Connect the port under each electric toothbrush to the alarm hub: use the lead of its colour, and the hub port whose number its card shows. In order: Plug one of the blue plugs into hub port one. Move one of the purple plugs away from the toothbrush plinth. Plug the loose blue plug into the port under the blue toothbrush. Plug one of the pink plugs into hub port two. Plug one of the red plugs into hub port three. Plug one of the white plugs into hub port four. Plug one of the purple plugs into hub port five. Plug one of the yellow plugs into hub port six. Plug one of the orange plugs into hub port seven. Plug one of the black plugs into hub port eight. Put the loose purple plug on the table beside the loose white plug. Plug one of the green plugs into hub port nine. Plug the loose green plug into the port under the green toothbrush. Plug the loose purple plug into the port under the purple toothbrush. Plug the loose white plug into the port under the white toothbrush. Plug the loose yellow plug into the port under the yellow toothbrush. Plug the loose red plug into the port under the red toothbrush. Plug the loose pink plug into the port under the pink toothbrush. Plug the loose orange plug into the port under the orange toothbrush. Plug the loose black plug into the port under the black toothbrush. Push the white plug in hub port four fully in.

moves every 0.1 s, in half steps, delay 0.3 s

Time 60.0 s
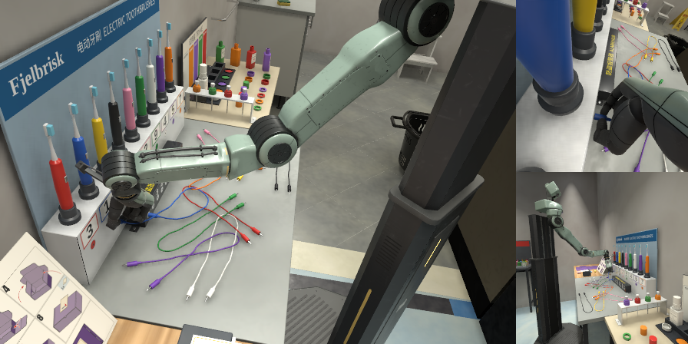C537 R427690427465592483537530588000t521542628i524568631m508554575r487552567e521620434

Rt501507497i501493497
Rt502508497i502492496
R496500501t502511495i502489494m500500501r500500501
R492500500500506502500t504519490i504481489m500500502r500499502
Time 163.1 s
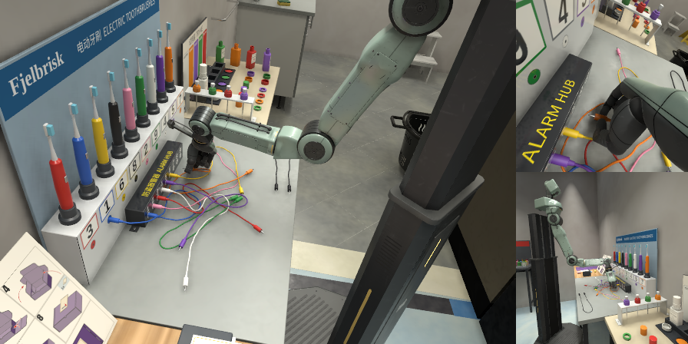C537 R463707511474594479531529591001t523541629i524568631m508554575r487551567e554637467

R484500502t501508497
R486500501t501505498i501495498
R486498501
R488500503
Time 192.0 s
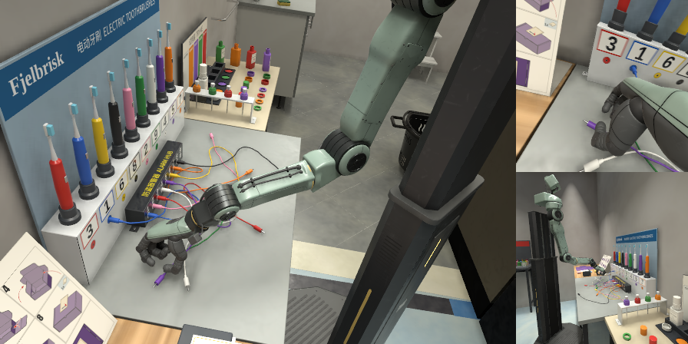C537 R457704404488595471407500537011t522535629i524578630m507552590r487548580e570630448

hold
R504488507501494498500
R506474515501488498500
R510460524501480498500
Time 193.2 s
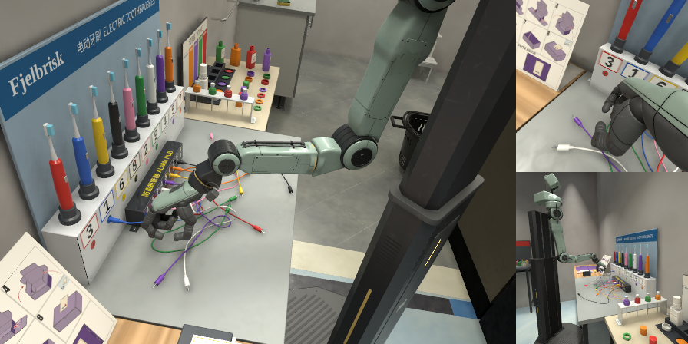C537 R463686415501596472400502502012t522535629i524578630m507552590r487548580e576630454

R521494553504450499500
R524502556503446497500
R525504562503442497500
R526506566505438497500
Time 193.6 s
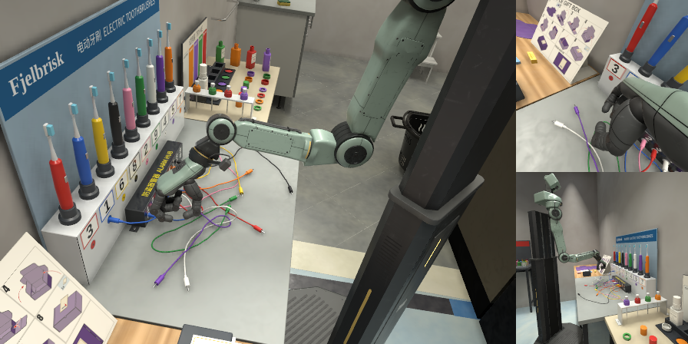C537 R467679426511596476405502468012t522535629i524578630m507552590r487548580e574630456

R527504568506434499500
R529504569506430499500
R533506570506430499500
R533508568506430499500
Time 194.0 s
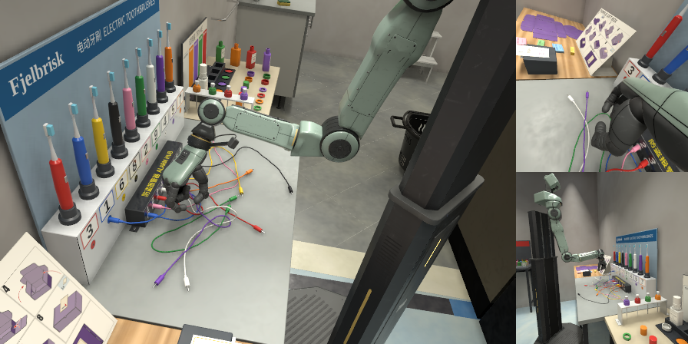C537 R474680439520597486428504430012t522535629i524578630m507552590r487548580e566628460

R532516564504434499500
R530528563503438497500
R528542555503442497500
R526552547501446496500
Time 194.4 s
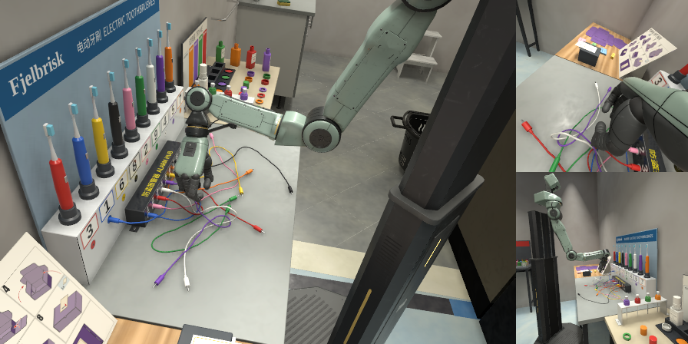C537 R481681455522598500474506404012t522535629i524578630m507552590r487548580e555625465

R527560545501448494500
R529560544500448492500
R528554540502448489500
R527546535502448489500
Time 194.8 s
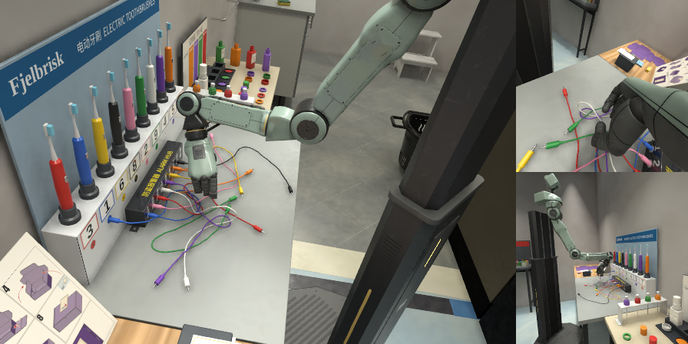C537 R488691469520597510523506403012t522535629i524578630m507552590r487548580e545621469

R525532525503456489500
R518518516505466488500e468476493
R512510507504478491500
hold
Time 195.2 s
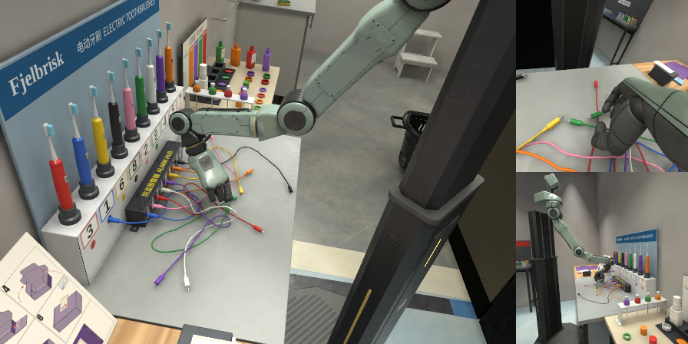C537 R493702477521596516555502417012t522535629i524578630m507552590r487548580e538617470

hold
hold
hold
R506506507
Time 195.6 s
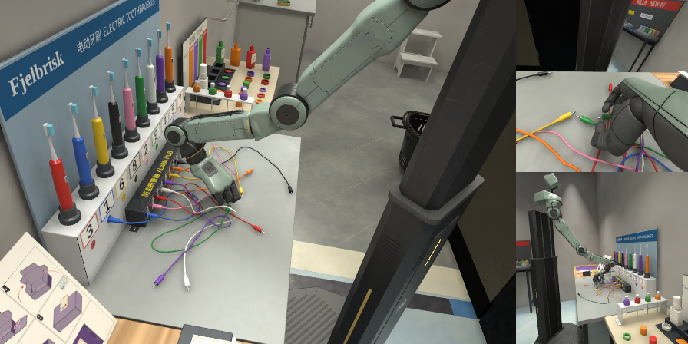C537 R496704479523595522569500427012t522535629i524578630m507552590r487548580e533613469

R513514511502500500500
R521524518501502498500
R524530523503502497500
R519530520
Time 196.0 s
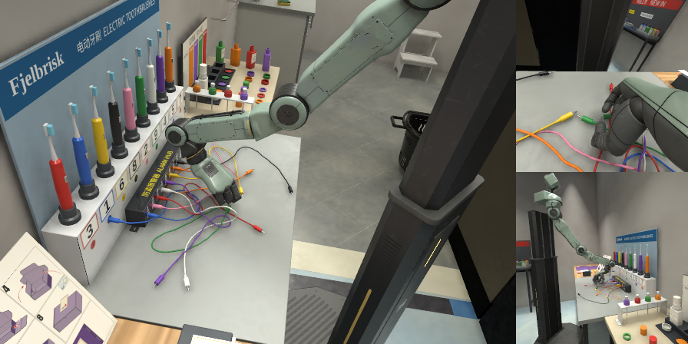C537 R497705480524595522568500427012t522535629i524578630m507552590r487548580e533614469

R511528512
R503520503
R500514500
Rt500501500i500499500
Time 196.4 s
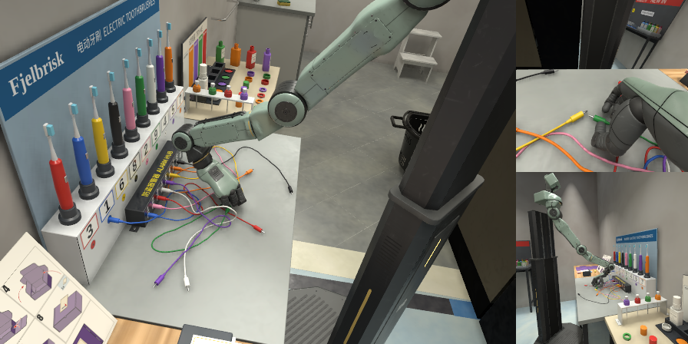C537 R501711484525594524568500426012t522535629i524578630m507552590r487548580e532613471

R504506499501500498500t500504500i500495500
hold
Ri500495500
Ri501495500
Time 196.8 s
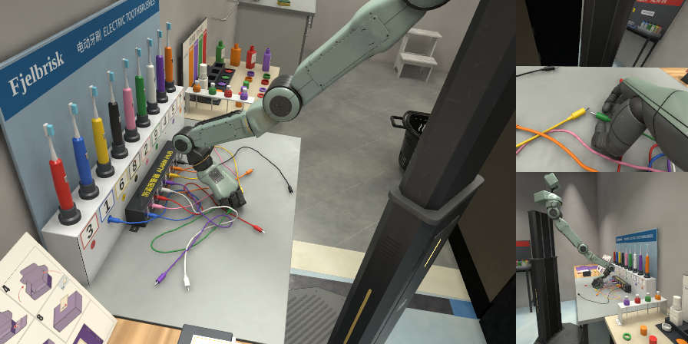C537 R501714485525594523568500426011t522535628i524578630m507552590r487548579e529610473

Rt500502500i501495500
Ri501495500
Rt499502500i500495500
Rt500500501i499500500
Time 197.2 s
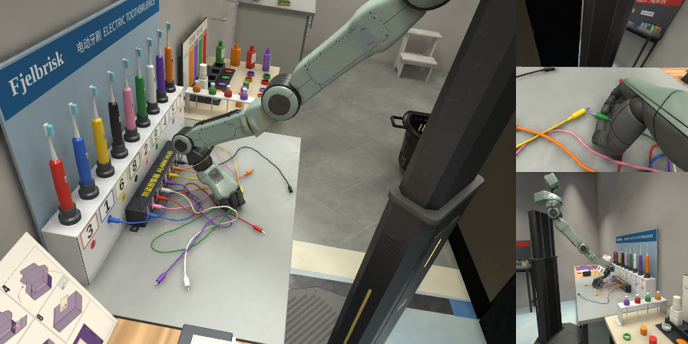C537 R501714485526594523567500426004t523539628i524571631m507552590r487548579e528609473

Rt500502499i500497498m500500499r500501499
Rt500506497i501494496m501500496r500500497
Rt501509496i502491495r500500496
Rm500500496r500500496
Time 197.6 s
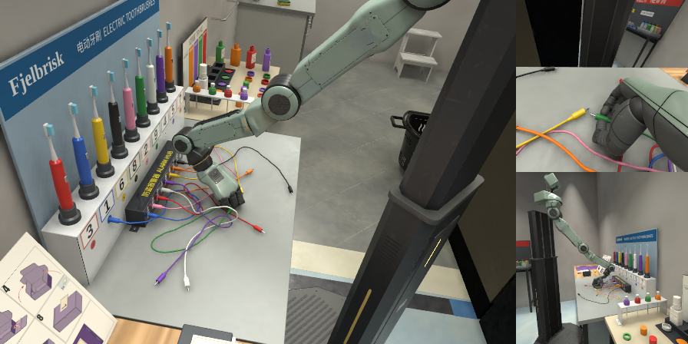C537 R501713485526594523567500426001t523540628i524569631m508552590r487548579e528609473

Rt501509497i501491496m500500496r500500497
R500504500i501491496m500500496r500500497
Rt501509496m500500496r500501497
Rm500500496r500501497
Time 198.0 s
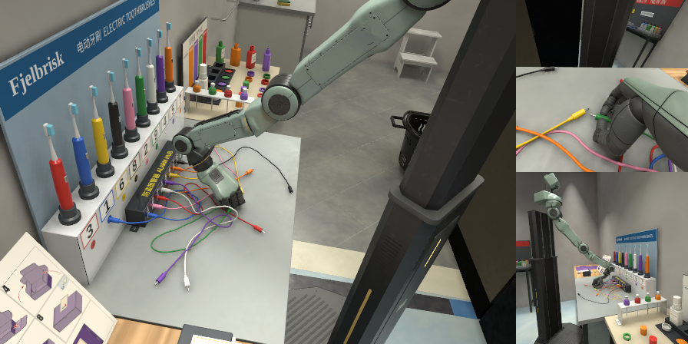C537 R502714485526594523568499426000t522541627i525567630m508552584r487548574e528609473

Rm500500496r500501497
hold
Rm500501497r500501498
hold
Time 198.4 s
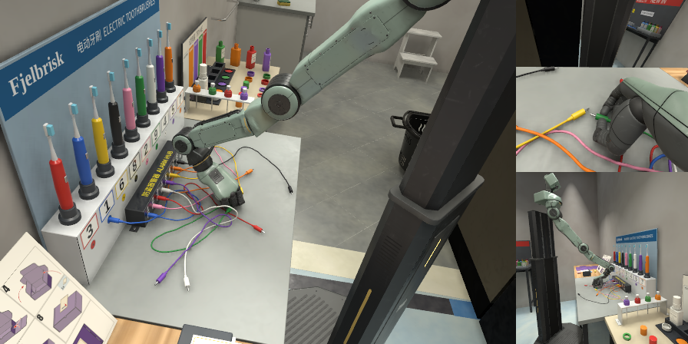C537 R502714485526594523568500426000t523542627i525567630m508553580r487549571e528609473

hold
Rm500501499r500502499
hold
R500498500
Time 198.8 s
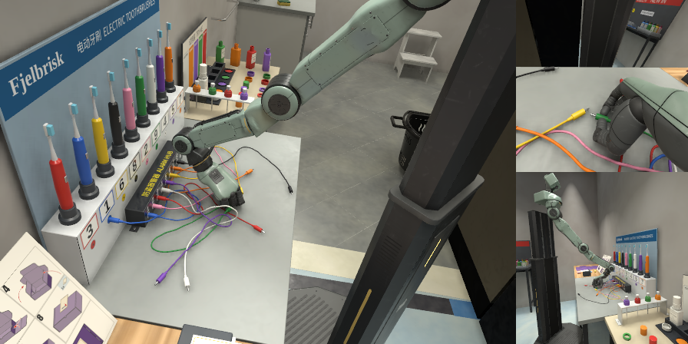C537 R502714485526594524568500426000t523542627i525567630m508553576r487550568e528609473

R500490498
R497478503500506500500t501508497i502492496
R497470511502516501500t501505499i501495498
R494470526502536501500t501506498i501494497
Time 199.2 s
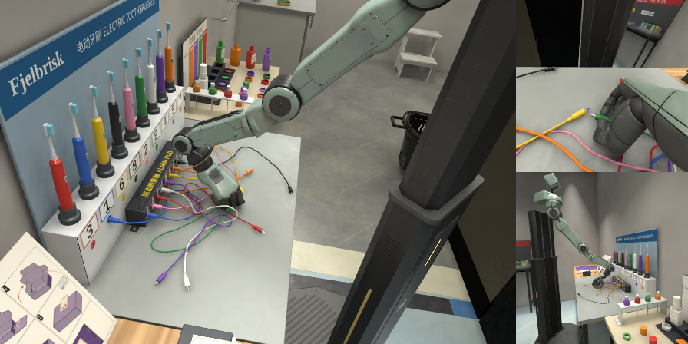C537 R502713485526594524568500426000t522541628i525567630m508554575r487552567e528610473

R493474541502554501500t501507497i501493497
R488476554503568503500t501508496i501492496
R490482562505576503500t501509496i501491495
R491484564505580503500i502491495
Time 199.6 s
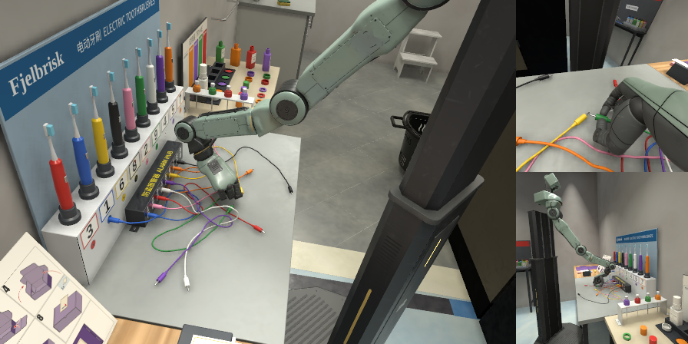C537 R500707488529594519551502414000t522541628i525567631m508554575r487552567e534613474

R491484564507580502500t502511496i502490495
R490482560506580501500
R488480552506580501500
R483478541508580500500
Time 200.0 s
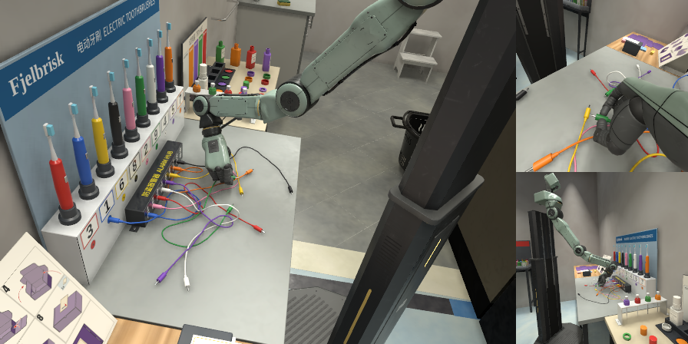C537 R498703501534594503495506400000t522541628i525567631m508554575r487552567e540613486

R479476532508580498500
R476478526506580499500
R475482523505582497500
R474488521505582497500
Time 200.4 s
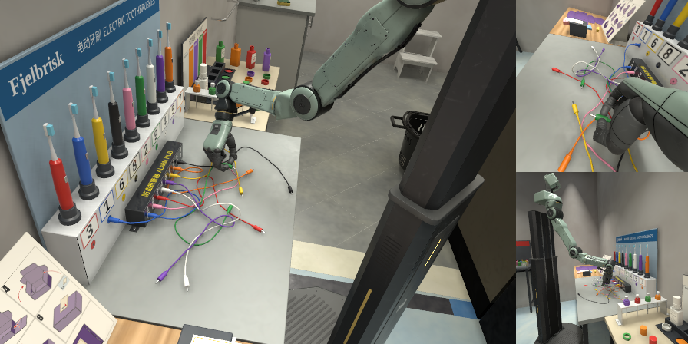C537 R495698511532594487437511423000t522542629i525567631m508554575r487552567e551617490

R476494520505580497500
R478498520503578495500
R478500518503574495500
R478502518503570495500
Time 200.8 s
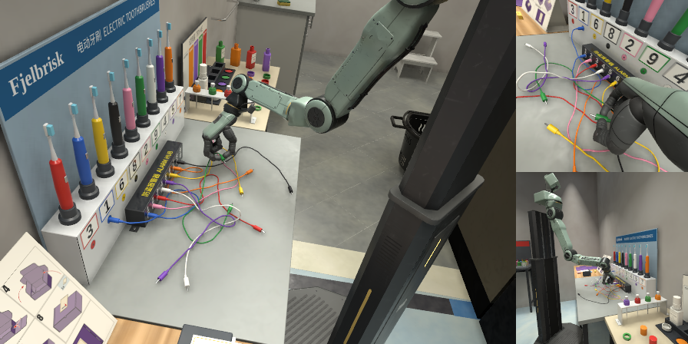C537 R488694516522594473404515475000t522542629i525567631m508554575r487552567e561623484

R479502515501568496500
R481502515501564496500
R482502512501560496500
R482502512501558496500
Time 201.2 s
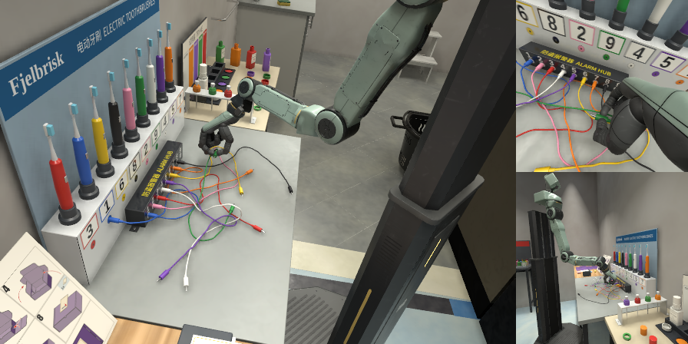C537 R482694521506593464409520537000t522542629i525567631m508554575r487552567e569627474

R482502512501558496500
R482502512499558496500
R482504512497556497500
R482510512497556497500
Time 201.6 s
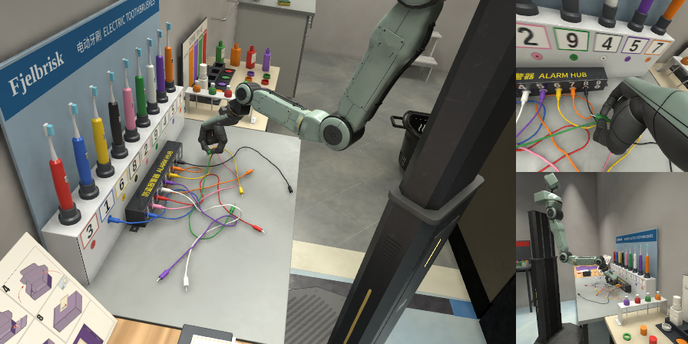C537 R478694524494593464431522569000t522542629i525567631m508554575r487552567e571628471

R482516512497558497500
R482524511497558497500
R484532510498556499500
R484534510498550499500
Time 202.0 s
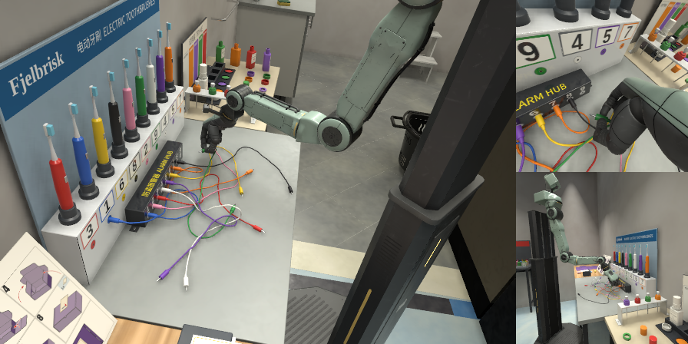C537 R474696527480593468474526593000t522542629i525567631m508554575r487552567e568627470

R486532510498546499500
R489524507498538500500
R493516504498526500500
R497508503500514500500t502509496i502491496
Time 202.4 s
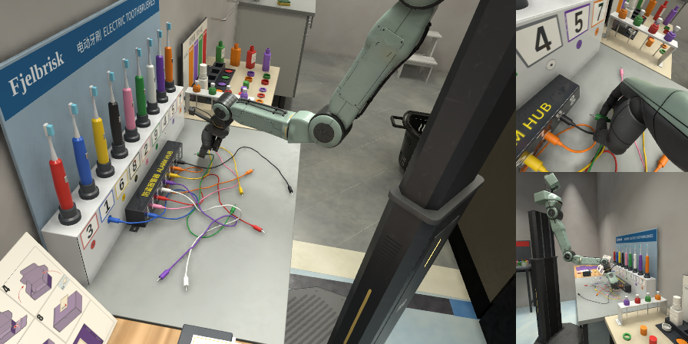C537 R470703529471592475507528596000t522542629i525567631m508554575r487552567e563626471

R499502502t501506497i501494497
Rt501505498i500495498
R500500500
hold
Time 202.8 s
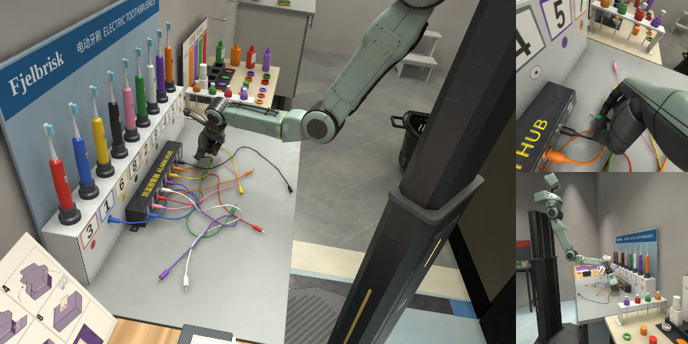C537 R468706530467592480524529593000t522542629i525567631m508554575r487552567e558624473

hold
R487504499500504502500
R475508500501506504500
R469508501501508504500
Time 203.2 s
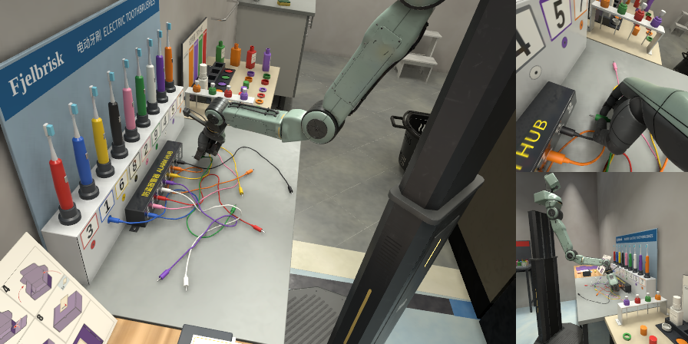C537 R468706530467592480523529593000t522542629i524567632m508554575r487552567e558624473

R469508501501508506500
R476504502
R482500502
R484498502
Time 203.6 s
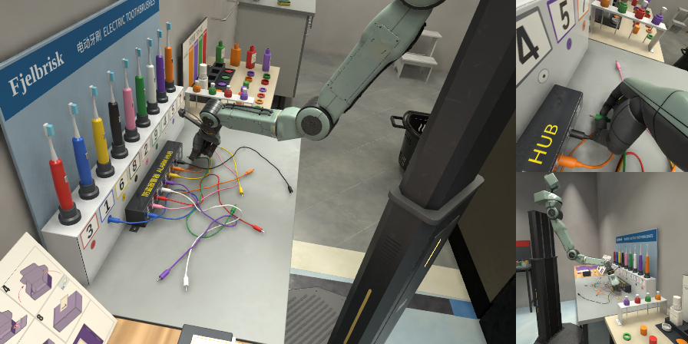C537 R463707531463591482527529592000t522542629i524567632m508554575r487552567e554623474

R486500501
R484500502
R484500502
hold
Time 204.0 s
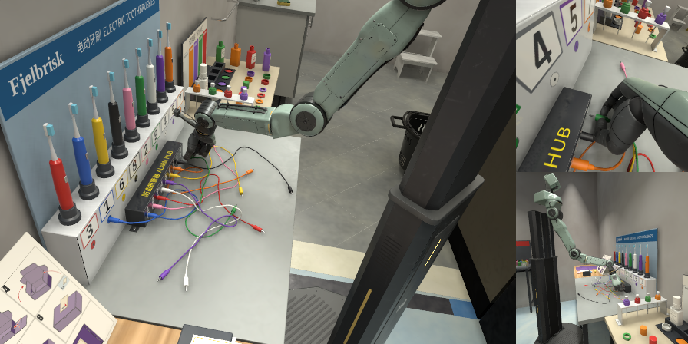C537 R459708531462591483528529592000t522542629i524567632m508554575r487552567e549621475

Rt502506497i502493496
Rt502507497i502492496
Rt502508496i502491495
R494500501t502511494i502488493m500500501
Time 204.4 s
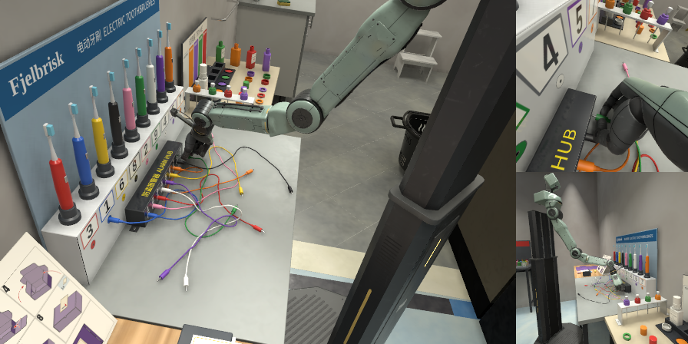C537 R457708531462591483528529591000t522542629i525567632m508554575r487552567e547619476

R488498501500502498500t503519490i503481488m500499502r500499502
R484498502500504498500t505526484i505475482r500499501
R480498503500506498500t505527483
R481498505500508498500i505475482m500500499
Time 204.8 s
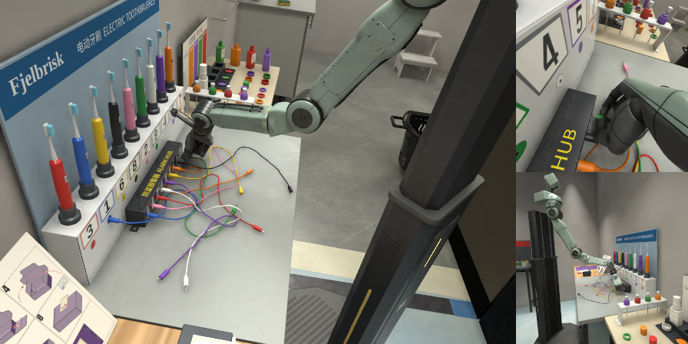C537 R457708531462591483528529591000t522542628i526567631m508554576r487552567e546619476

R477496506t506527483r500501499
R475496506m500501499
R475496506
hold
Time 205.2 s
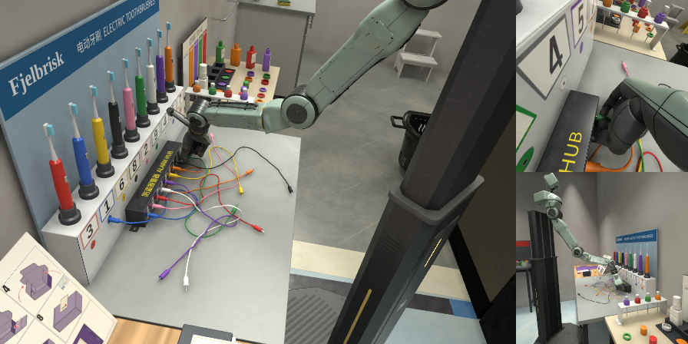C537 R455708532463592484533529590000t520542628i525566631m508553577r487551568e542617478

hold
hold
R488496501t505521488i504480487
R490498502t502507496i502492496
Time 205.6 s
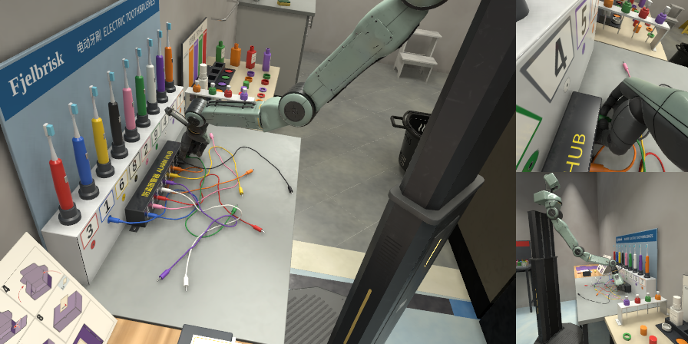C537 R454708532463592484533529590000t519543628i525566631m508554576r487552568e541616478

R494498501500496500500t500499500i500499500
R496498499502492500500i499501500
R498498499502490500500t500499500i499501500
R502500500500488500500t501499500
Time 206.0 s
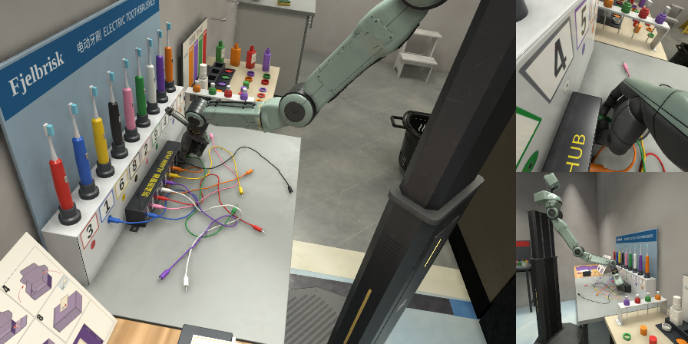C537 R454708532463591484533529590000t519542628i526566631m508554576r487552568e541616478

R502500500t500497500i500502499
Rt501493500i499508499m500499504r500498503
Rt502492500i499512499m500500507r500497507
Rt502495500i499508499m500500507r500497508
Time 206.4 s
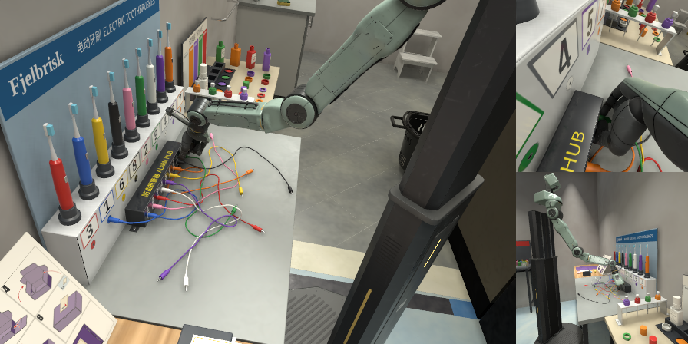C537 R454708532464592482526529592002t519541628i524569631m508554576r487552568e543617478

Rt502500500i500502500m500500507r500499507
R504494501m500499506r500500505
R508484500m500499505r500500503
R522468499500498500500
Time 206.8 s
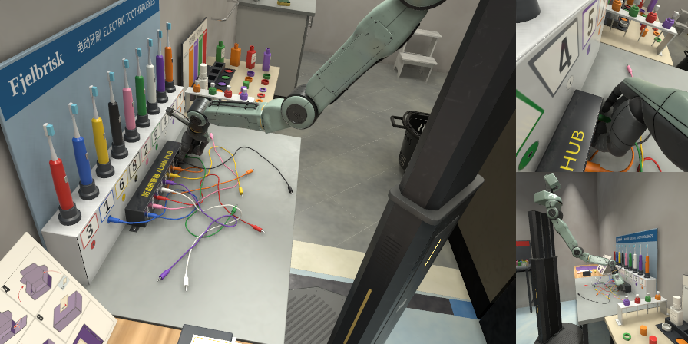C537 R454708532464592482526529592014t521534628i523579630m508554584r487549576e543617478

R536454497r500500501
R547452491500490500500
R552454485500478500500
R548466478502460500500
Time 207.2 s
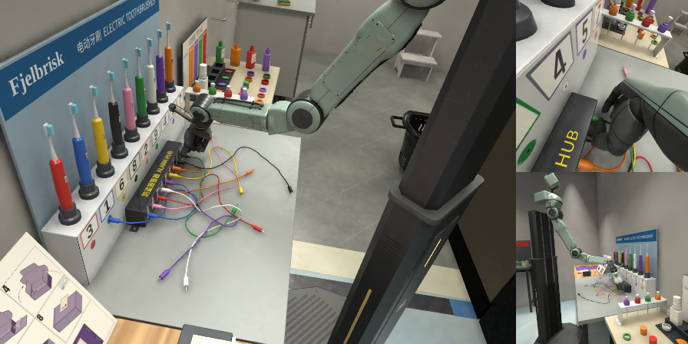C537 R457702532464592481525528593012t522535628i524579630m508553589r487549579e547620476

R536480471504446501500
R525490467504438501500
R517496467503436503500
R513498470503438503500
